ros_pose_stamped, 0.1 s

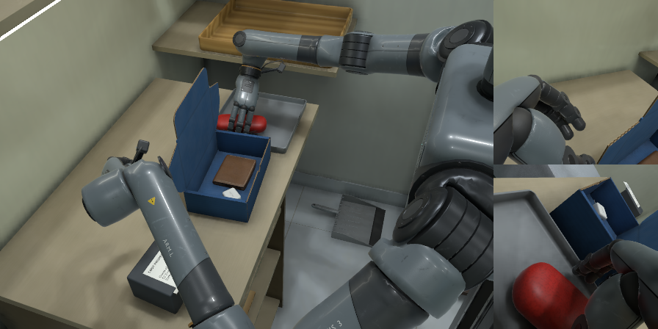R 629 -359 34, 22 9 -97, -29 96 3, 96, tips 17 -10 123, 29 101 125, 6 104 125, -18 103 121. L 621 111 246, -16 -71 -68, -99 16 6, 28, tips 17 -24 124, 26 -69 125, 6 -69 124, -15 -70 121. Base. Camera 145 615 880, 32 -65 -68, -91 -41 -4
right_pose: {position: {x: 0.6294, y: -0.3590, z: 0.0342}, orientation: {x: -0.143, y: 0.982, z: 0.030, w: 0.118}}
right_gripper: {position: 0.0960}
right_thumb: {thumb_x: 0.0169, thumb_y: -0.0101, thumb_z: 0.1226}
right_index: {index_x: 0.0286, index_y: 0.1011, index_z: 0.1251}
right_middle: {middle_x: 0.0056, middle_y: 0.1038, middle_z: 0.1248}
right_ring: {ring_x: -0.0177, ring_y: 0.1035, ring_z: 0.1212}
left_pose: {position: {x: 0.6213, y: 0.1108, z: 0.2455}, orientation: {x: 0.604, y: -0.690, z: 0.236, w: 0.322}}
left_gripper: {position: 0.0283}
left_thumb: {thumb_x: 0.0169, thumb_y: -0.0242, thumb_z: 0.1237}
left_index: {index_x: 0.0255, index_y: -0.0693, index_z: 0.1249}
left_middle: {middle_x: 0.0056, middle_y: -0.0687, middle_z: 0.1245}
left_ring: {ring_x: -0.0146, ring_y: -0.0696, ring_z: 0.1211}
base: {forward: 0.0000, left: 0.0000, turn_left: 0.000}

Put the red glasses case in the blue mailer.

right_pose: {position: {x: 0.6284, y: -0.3600, z: 0.0280}, orientation: {x: -0.144, y: 0.982, z: 0.026, w: 0.116}}
right_thumb: {thumb_x: 0.0170, thumb_y: -0.0099, thumb_z: 0.1225}
right_index: {index_x: 0.0286, index_y: 0.1040, index_z: 0.1240}
right_middle: {middle_x: 0.0056, middle_y: 0.1033, middle_z: 0.1245}
right_ring: {ring_x: -0.0180, ring_y: 0.1038, ring_z: 0.1211}
left_pose: {position: {x: 0.6210, y: 0.1107, z: 0.2459}, orientation: {x: 0.604, y: -0.690, z: 0.236, w: 0.322}}
left_gripper: {position: 0.0279}
left_thumb: {thumb_x: 0.0170, thumb_y: -0.0242, thumb_z: 0.1237}
left_index: {index_x: 0.0251, index_y: -0.0696, index_z: 0.1247}
left_middle: {middle_x: 0.0056, middle_y: -0.0682, middle_z: 0.1237}
left_ring: {ring_x: -0.0150, ring_y: -0.0700, ring_z: 0.1212}
